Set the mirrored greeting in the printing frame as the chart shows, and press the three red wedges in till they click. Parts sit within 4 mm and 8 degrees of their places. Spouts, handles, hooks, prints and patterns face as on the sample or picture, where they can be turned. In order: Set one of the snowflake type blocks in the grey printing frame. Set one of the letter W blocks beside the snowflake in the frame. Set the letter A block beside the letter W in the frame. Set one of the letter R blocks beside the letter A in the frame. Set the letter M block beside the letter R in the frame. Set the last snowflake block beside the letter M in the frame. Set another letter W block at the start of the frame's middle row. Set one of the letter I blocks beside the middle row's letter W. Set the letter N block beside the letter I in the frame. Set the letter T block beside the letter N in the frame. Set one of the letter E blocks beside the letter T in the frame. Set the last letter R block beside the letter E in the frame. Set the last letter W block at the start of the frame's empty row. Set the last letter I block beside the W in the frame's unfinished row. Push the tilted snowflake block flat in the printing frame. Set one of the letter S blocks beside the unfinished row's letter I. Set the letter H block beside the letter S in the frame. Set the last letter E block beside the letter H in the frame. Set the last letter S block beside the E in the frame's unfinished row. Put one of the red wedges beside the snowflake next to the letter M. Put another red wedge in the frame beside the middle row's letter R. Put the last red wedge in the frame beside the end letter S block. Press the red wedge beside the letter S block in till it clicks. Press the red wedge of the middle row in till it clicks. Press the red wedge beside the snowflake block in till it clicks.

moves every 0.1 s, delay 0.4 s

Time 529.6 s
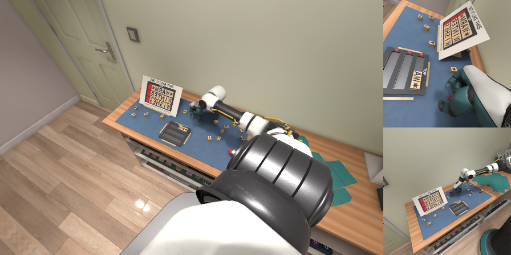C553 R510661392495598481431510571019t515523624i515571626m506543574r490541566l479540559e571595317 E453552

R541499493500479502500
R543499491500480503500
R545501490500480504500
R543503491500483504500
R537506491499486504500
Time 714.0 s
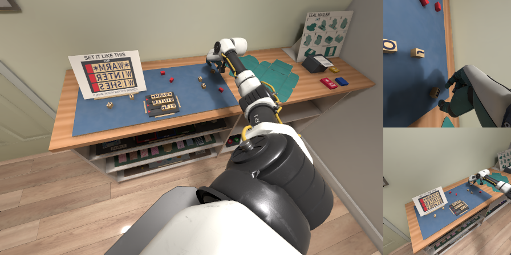C556 R542625442524587544412500548018t515524624i515570625m507544574r490540566l478539560e559582331 E453552

hold
hold
hold
R500498498t500504500i500496500
R500499498
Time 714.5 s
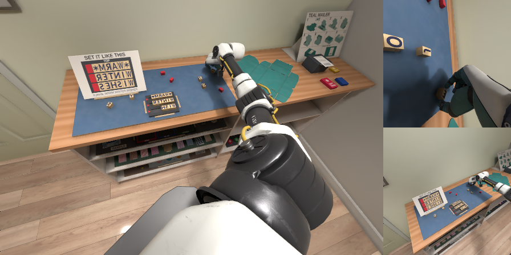C556 R542631442525587543413500549018t515524624i515570625m507544574r490540566l478539560e557584331 E453552

Rt500504500i500496500
Rt500503500i500496500
Rt500503500i500496500
R500497497t500503500i500496500
R500495497i500497499
R500492497t500509497i501491497m500500497r500500498l501500498
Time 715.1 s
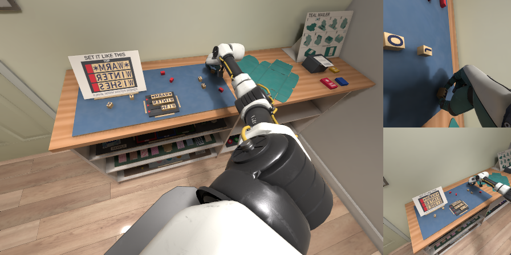C556 R542631442525587543413500549011t515528624i515566625m507544574r490540566l478539560e557584332 E453552

R500487498t501515495i502485495r500500497
R500482497t501516495i502485495m500500497l501500497
R498478492500502500500t502516495i503484495m500500497r500500497
R494478484500505500500m500500497r500500497l500500498
R489484476500507500500m500500497l500500498
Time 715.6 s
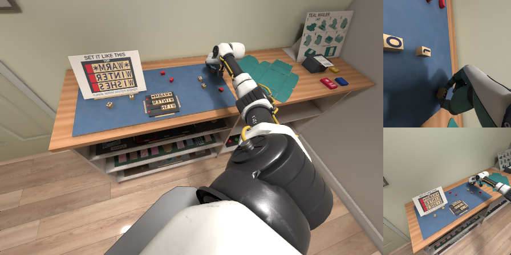C556 R542629442525587543413500549009t515530624i515563625m507544573r490540565l479539559e557584331 E453552

R486491471500509500500m500500497r500500497l500500498
R483496468500510500500
R482498467500510501500m500500497r500501497l500501498
R480498464500511501500
R479498460500513501500m500500497l500501498
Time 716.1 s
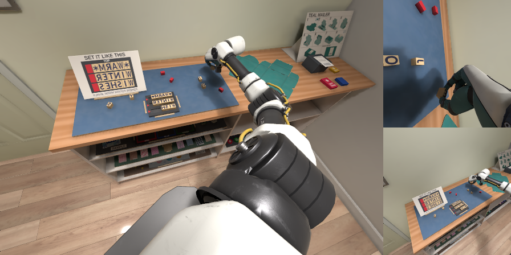C556 R539621436528587542416500555008t515531624i516563625m507544569r490540561l479540555e567582328 E453552

R475499451500516500500r499501498l500501498
R472499445500518500500
R470499443500519501500m500501498l500501499
R470498444500519501500r500502499
R471497446499518500500
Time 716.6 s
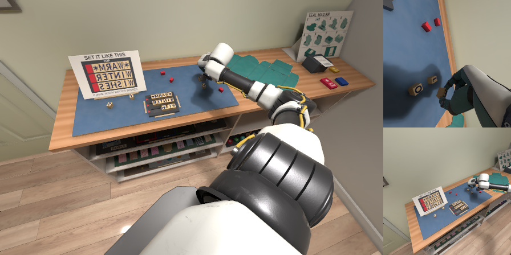C556 R528621416537586535431500572008t515531624i516563625m507544564r490541557l478541552e580577321 E453552

R471496447499518500500
R474496452499516500500
R477496458499514499500
R482497469499510499500
R487498478499507499500
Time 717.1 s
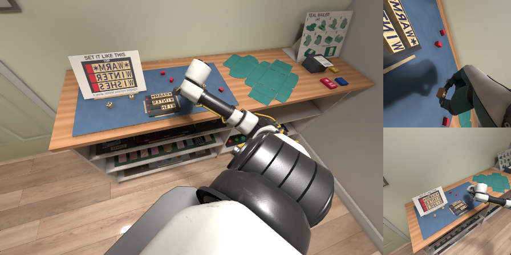C556 R515621389544587523456499590009t515531624i516563625m507545562r490543556l478542551e562607310 E453552

R493498487
R497498494499502500500
hold
hold
hold
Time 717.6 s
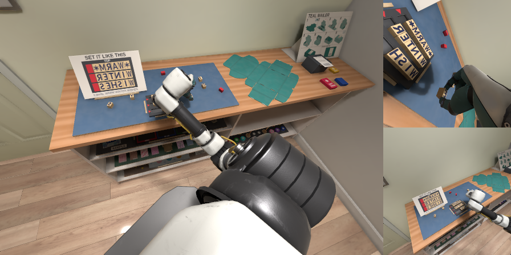C556 R507620375548586515471499596009t515531624i516563625m507545562r490543556l478542551e539621299 E453552

hold
R499499499
hold
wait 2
R500498499 B501502500
B506510500
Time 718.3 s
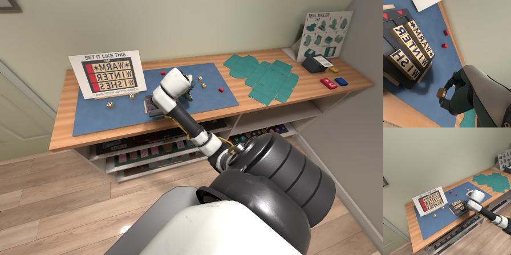C556 R507620375548587514472500596009t515531624i516563625m507545562r490543556l478542551e538621299 E453552

B513522500
B521535500
B526544500
B529548500
B527545500
B524540499
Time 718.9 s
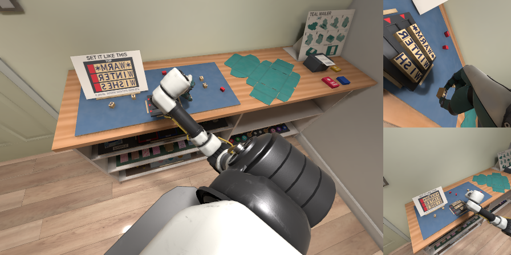C556 R506620374547587514472500596009t515531624i516563625m507545562r490543556l478542551e532621298 E453552

Rt503516495 B517529499
B509515500
hold
hold
hold
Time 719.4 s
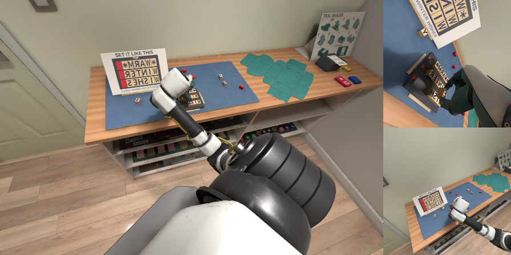C556 R507620375548587514472500596009t515531624i516563625m507545562r490543556l478542551e540621300 E453552

hold
hold
hold
hold
hold
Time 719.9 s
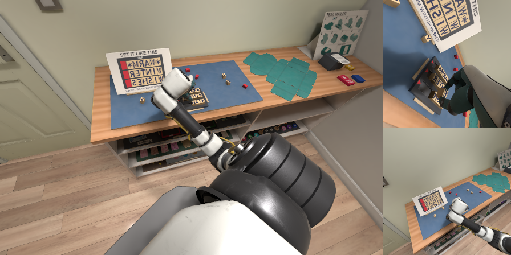C556 R507620375548587514472500596009t516531624i516563625m507545562r490543556l478542551e537621299 E453552

hold
hold
R500499498
R500507498
R501515498
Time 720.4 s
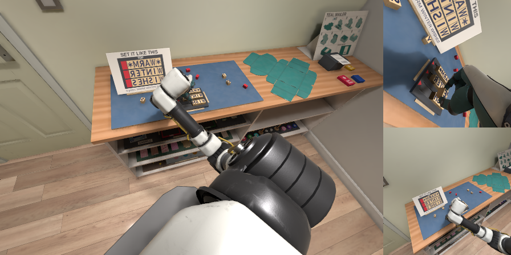C556 R507620375548587514472500596009t517531624i516563625m507545562r490543556l478542551e538621299 E453552

R501517498
R501513499
R500509499
R499506499
R499504499
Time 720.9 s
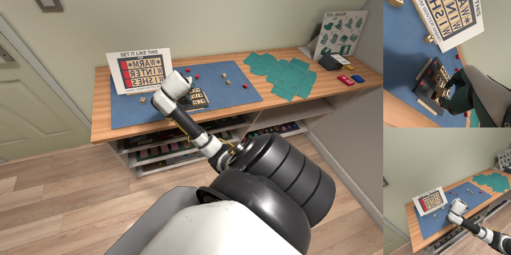C556 R507624375548587514472500596009t517531624i516563625m507545562r490543556l478542551e540622297 E453552

R501504499
R502503499
R503502499
R502500499
hold
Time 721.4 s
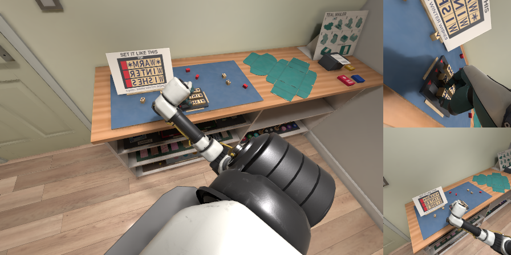C556 R507629375548587514472500596009t517531624i516563625m507545562r490543556l478542551e540623295 E453552

hold
R500498498t500508498i500492498
Rt500499500i500499500
R501497498t500498500i500502500
Rt500496500i501503500
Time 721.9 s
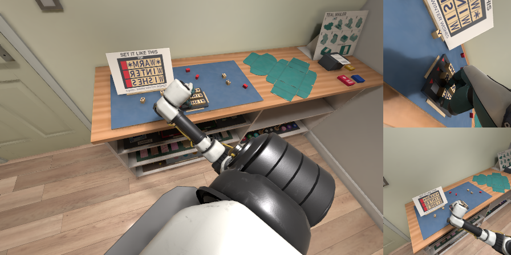C556 R508630375548587514472500596009t517531624i516563625m507545562r490543556l478542551e542622295 E453552

hold
hold
Ri500501500
hold
hold
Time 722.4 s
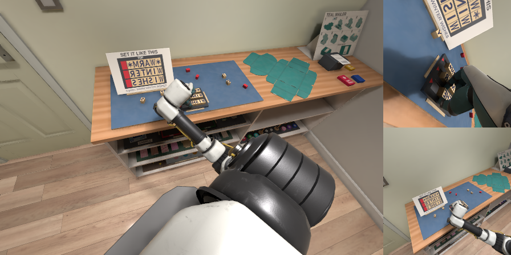C556 R508630375548587514472500596013t516528624i516566625m507545562r490543556l478542551e542622295 E453552

R500498498i500501500
R500496498
R500491498i500501500
R497485499m500499502r500499502l500499501
R485480500500503502500t499499500i499501500m500499506r500498504l501498503
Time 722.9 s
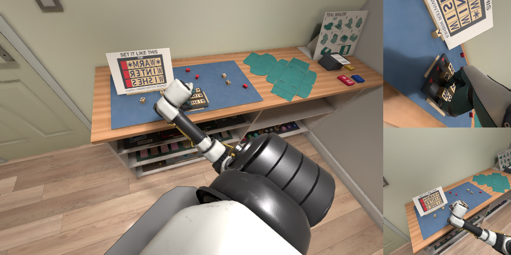C556 R508630375548587514472500596014t516527624i516567625m507545562r490543556l478542551e542622295 E453552

R469479502499507504500t499498500m500500507r500497505l501498506
R452485504498512506500m499501507r500499506
R440492504498515507500m499500506
R434497504499516508500m500500502r500500503l500500502
R434497504500515509500t500500501m500500502r500500502l500500502
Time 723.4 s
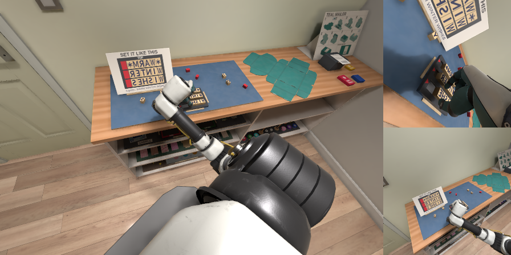C556 R505624375547588513474500597015t516526624i516568625m507544566r490542558l478540553e532622297 E453552

R437498504501515509500m500500502r500500502
R441499503501514508500m500500502r500500502
R449502502501512507500
R459505501501510506500m500500501l500499501
R471505501501507505500
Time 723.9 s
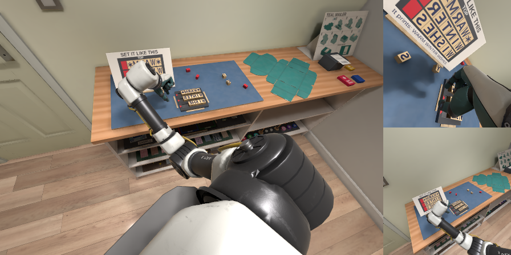C556 R475622377536593500499500600017t515524624i515569625m506544572r490541564l478540558e497614298 E453552

R480503500501505504500
R490501500
hold
R500498499500500500500
hold
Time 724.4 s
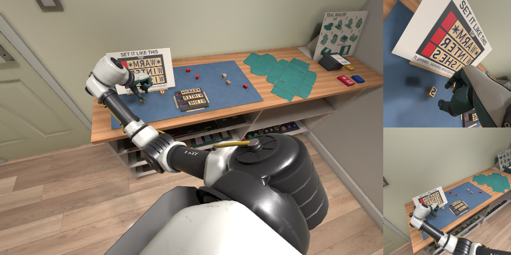C556 R453624379526596496517500599017t515525625i515569625m506544574r490541566l478539560e484605298 E453552

hold
R500505498
R500512498500499500500
R501514498
R501510499
hold
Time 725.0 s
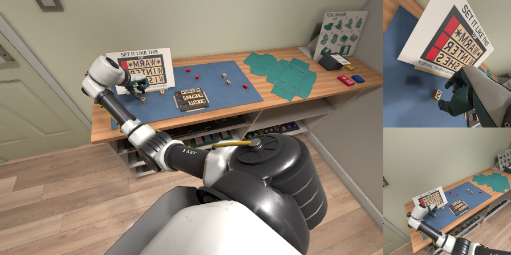C556 R452625379525597495519500598017t515525625i515569625m506544574r490541566l478539560e483605298 E453552

hold
R500498499
hold
hold
Rt500506500i500495500
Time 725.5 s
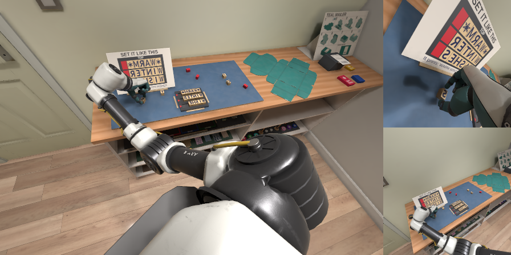C556 R452630378525597495518500598017t515525625i515569625m506544574r490541566l478539560e484606298 E453552

R500499499
Rt500506500
Rt499505500i500495500
Rt500504499i500496499
Rt501511497i502490497m500500498r500500498l501501498
R500496498t502517494i503484494m500500497r500500497
R500493498t502518494i503484495l501501497
R500487498i502483494m500500497r500500497l501500497
R502482499m500500497r500500497
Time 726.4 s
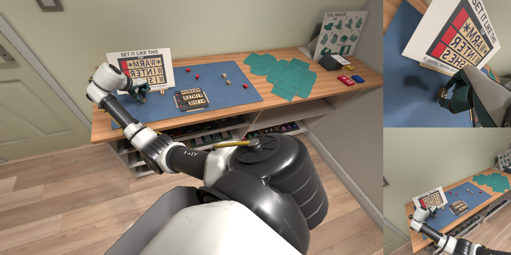C556 R452631379525597495518500598009t515530625i515564625m506544574r490541566l478539560e484606298 E453552

R513478498500497500500m500500497l500500498
R528478496500493500500m500500497r500500497l500500498
R546485494500488500500
R558492493500485500500i503483495m500500497r500501497l500501498
R564498493500484499500
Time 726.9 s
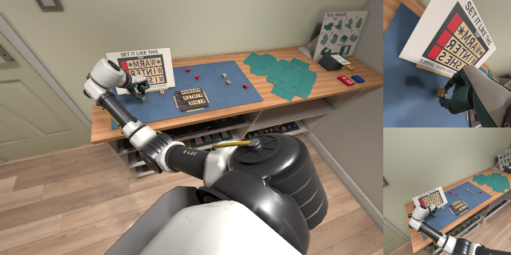C556 R453625378525597496517500599008t515531624i515564625m506544569r490540561l479540555e484606298 E453552

R564499493500484499500m500500497r500501498l500501498
R561500493500484500500
R556500494500485500500m500501498r499501498l500501498
R546501494500488500500
R536502495500491500500
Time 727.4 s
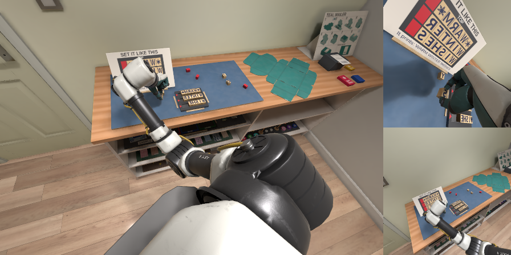C556 R477621376526597501495500600008t515531624i516564625m507544566r490541558l479541553e502616298 E453552

R523503496500494500500
R514501497500496500500
R506500498
hold
hold
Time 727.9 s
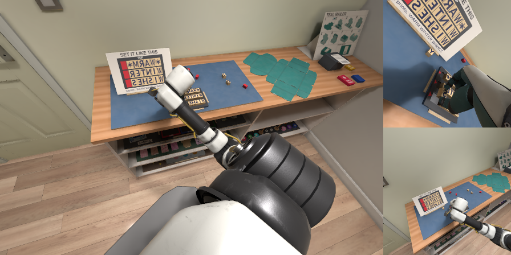C556 R501623374525597507474500597008t515531624i516564625m507545563r490542556l478542551e543618302 E453552

R499498499
hold
R499501499
R500507498
R500511498500500499500
R500509498
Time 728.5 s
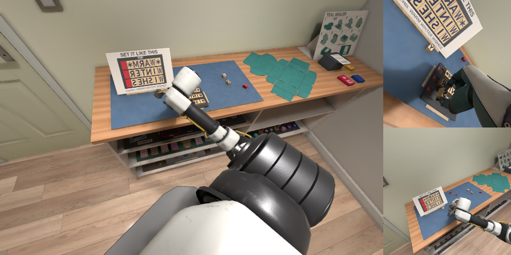C556 R503624374525597507472500596008t515531624i516564625m507545563r490542556l478542551e554615304 E453552

R500506499
R500504499
R501503499
R502502499
R502501500
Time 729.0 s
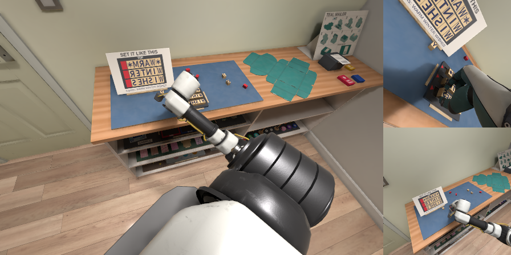C556 R503628373525596507472500596008t515531624i516564625m507545563r490542556l478542551e553617301 E453552

hold
R500499499
hold
hold
R500498498t502513496i501487496r500501500
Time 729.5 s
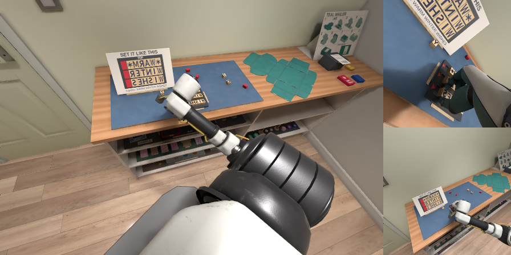C556 R504630374526596507472500596008t515532624i516564626m507545563r490542556l478542551e555616301 E453552

R500497498t501504499i501495499
Rt500499500i500501500r500499500
Rt500497500i501503500r500499500
Rt500495500i500505500
Rt500494500i500505500m500499505r500499504l500499504
Ri499502500m500498507l500499503
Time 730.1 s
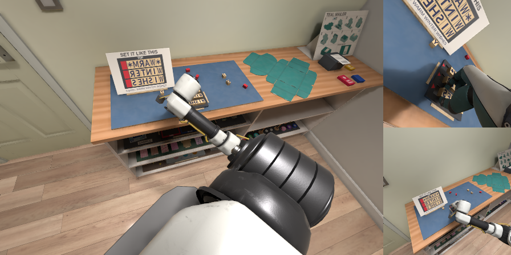C556 R504630373525596507472500596009t516531624i516565626m507545563r490543556l478542551e555616300 E453552

Rt499498500m500498508r500499507l501498506
Ri499501500m500500506l500500503
R500498499r500499503l500500503
R500498498r500500502l500500502
R500494498m500500501r500500502
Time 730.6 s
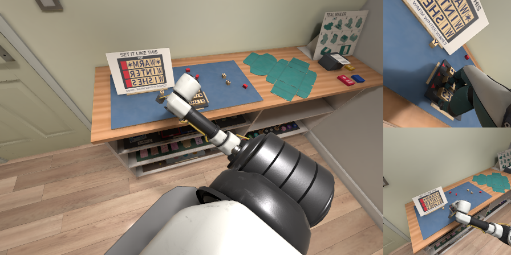C556 R504629373525596507472500596017t515524624i515569625m507543570r490540560l478540554e555616301 E453552

R500488498r500500502
R502482507499502502500r500500502l501500501
R505479522499507505500
R510481539498514509500
R515489553498519513500l500499501
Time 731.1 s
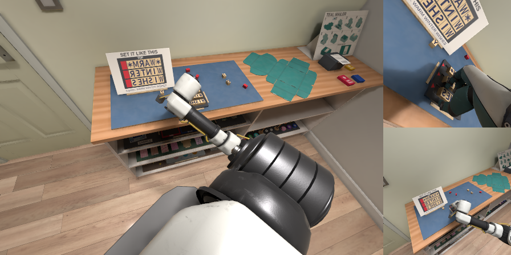C556 R504628373525596507472500596017t515524624i515570625m507543573r490540565l478540558e556616301 E453552

R518495560499521515500
R519497564500523516500
R518498561502523516500i500499500
R517499559503522515500
R516502553504519514500
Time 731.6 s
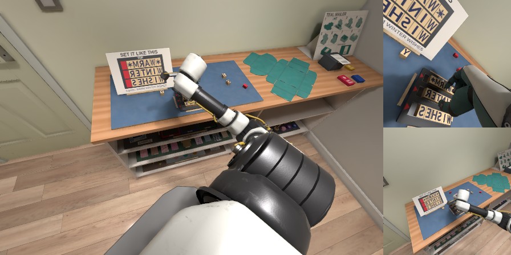C556 R510622393510599500495501600017t515524624i515570626m507543574r490540566l479539559e562601317 E453552

R513505544504516511500
R510506533504513508500
R506505523503510506500
R503503513
R501501504501502501500
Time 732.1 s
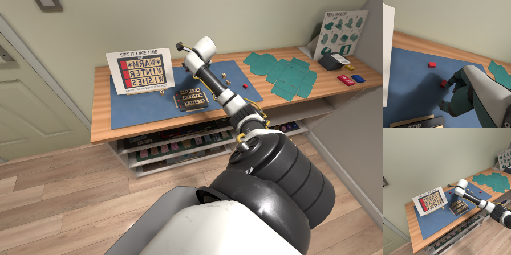C556 R517623421486599503529501596017t515524624i515569626m507543574r490540566l479539560e553596325 E453552

hold
hold
hold
R500506499501500500500
R500513499
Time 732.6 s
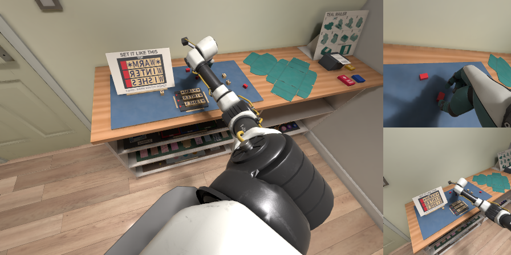C556 R519625428481598507538501592017t515524624i515569626m507543574r490540566l479539560e548596327 E453552

R500515498
R500509498
R500504499
hold
hold
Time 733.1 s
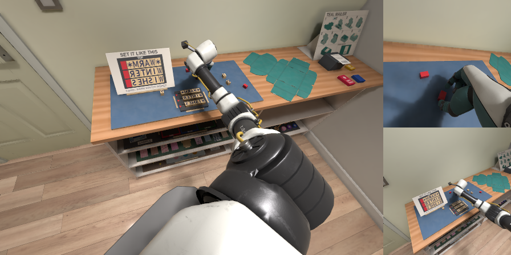C556 R519629428481598508538500592017t515524624i515569626m507543574r490540566l479539560e548597326 E453552

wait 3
R501497498
hold
R501497498
hold
hold
Rt500505500i500494500
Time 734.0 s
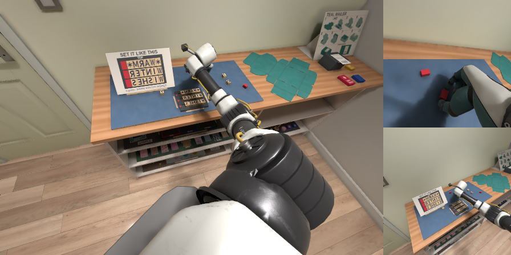C556 R519631428481598508538500592017t515524624i515569626m507543574r490540566l479539560e548598326 E453552

R500499499
Rt500505500i500494500
Rt500505500i501494500
Rt500503499i500496499
Rt501509497i502490497m500500499r500501498l500501498
R500496498t501515495i502484494m500500497r500500497l501500497
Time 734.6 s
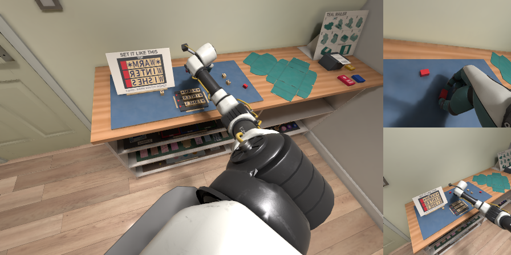C556 R519631428481598508538500592011t515528625i515564626m507543574r490540566l479539560e548598326 E453552

R500492498t502517495i503483494
R500487498t502518495m500500497r500500497l501501497
R499482497500499500500m500500497r500500497l501501497
R493477488500494500500m500500497
R485476475500487500500m500500497r500500497l500500498
R476483460500479500500
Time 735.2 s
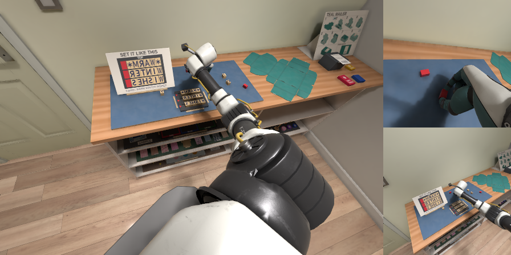C556 R519630428481598508538500592008t515530624i515562625m507543571r490540564l479539557e548598326 E453552

R469492449500474500500m500500497r500501497l500500498
R465499445500471500500
R466501447499472500500
R470503454499475500500m500501498r500501498l500501499
R476505462499480500500
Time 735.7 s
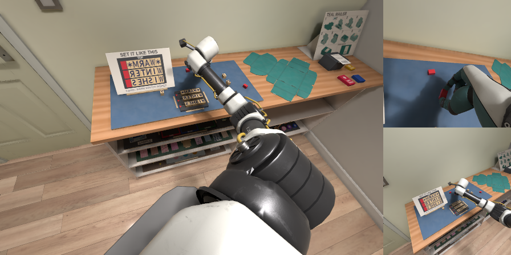C556 R514621420480598505524499597008t515530624i516562625m507544567r490540560l479540554e557595324 E453552

R483505473500485500500
R488503481500490501500m500501499r499501499l500501499
R493500489500494501500
R497499495
hold
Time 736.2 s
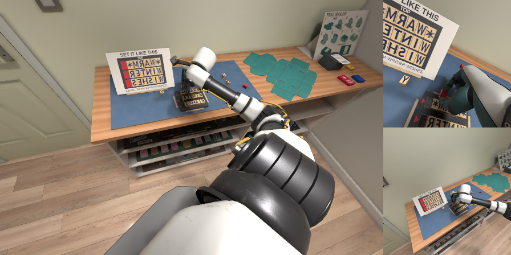C556 R498623395481598496479500598008t515530624i516562625m507545564r490541557l479541552e572591318 E453552

hold
hold
hold
R500499499
hold
R499499499
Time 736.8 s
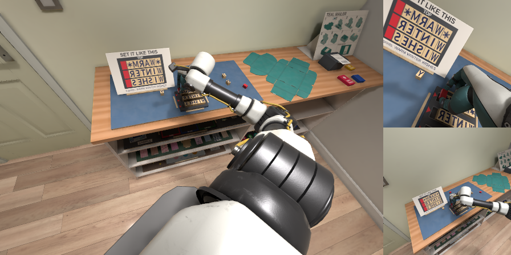C556 R495624391480598495471500596009t515530624i516562625m507545563r490542556l478542551e573591318 E453552

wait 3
R501504500
R501510500
R500511499
R499507499
R500504499
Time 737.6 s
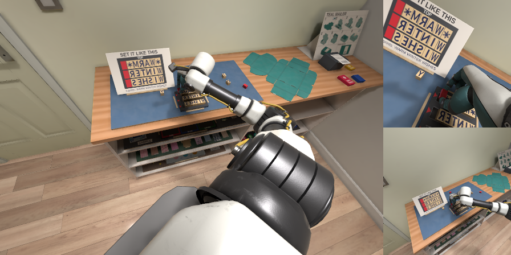C556 R495624391480598495471499596009t515530624i516562625m507545563r490542556l478542551e573592318 E453552

R500502499
R500502499
R500502499
hold
hold
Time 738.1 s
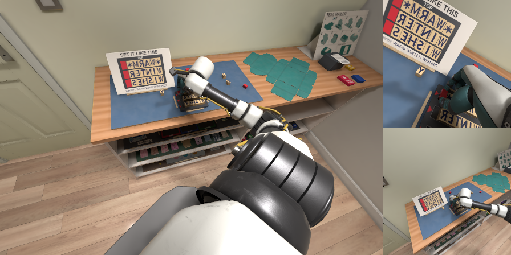C556 R495629392480598495471499596009t515530624i516562625m507545563r490542556l478542551e571595316 E453552

Rt502513496i502488496r500501500
Rt501504499i501496499
Rt500499500i500501500r500499500
Rt500497500i500503500r500499500
Rt500495500i500505500
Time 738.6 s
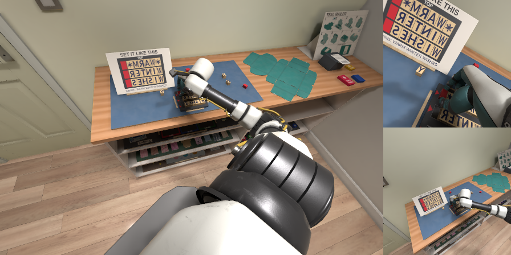C556 R496630392480598495472500596009t515530624i516562625m507545563r490542556l478542551e571596316 E453552

Rt500494500i500507500m500499505r500499504l500498504
Rt499496500i499505500m499499506l500499503
Rm499500506r500499507l501498506
Rm499500506l501500503
R500497499m500500502r500500504l500500503
